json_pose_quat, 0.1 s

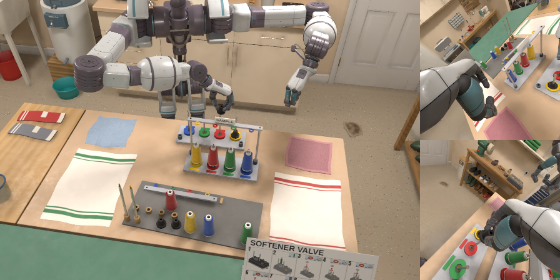R 367 169 210, -1 2 -100, 11 99 1, 13, tips 22 41 153, 34 75 155, 9 74 154. L 525 454 335, 0 0 -100, -77 64 0, 15, tips 24 -33 134, 26 -82 136, 8 -55 93. Base. Camera 1786 -71 1372, -71 9 -69, 12 99 1
{"right": {"position": [0.367, 0.169, 0.210], "rotation": [0.007, -0.055, -0.998, -0.007], "gripper": 0.013, "thumb": [0.022, 0.041, 0.153], "index": [0.034, 0.075, 0.155], "middle": [0.009, 0.074, 0.154]}, "left": {"position": [0.525, 0.454, 0.335], "rotation": [0.000, 0.424, -0.906, -0.001], "gripper": 0.015, "thumb": [0.024, -0.033, 0.134], "index": [0.026, -0.082, 0.136], "middle": [0.008, -0.055, 0.093]}, "base": [0.000, 0.000, 0.000]}

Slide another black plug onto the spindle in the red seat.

{"right": {"position": [0.366, 0.169, 0.203], "rotation": [0.007, -0.055, -0.998, -0.008], "gripper": 0.000, "thumb": [0.023, 0.052, 0.150], "index": [0.033, 0.068, 0.153], "middle": [0.009, 0.069, 0.152]}, "left": {"position": [0.524, 0.454, 0.335], "thumb": [0.024, -0.033, 0.133], "index": [0.025, -0.082, 0.135]}}
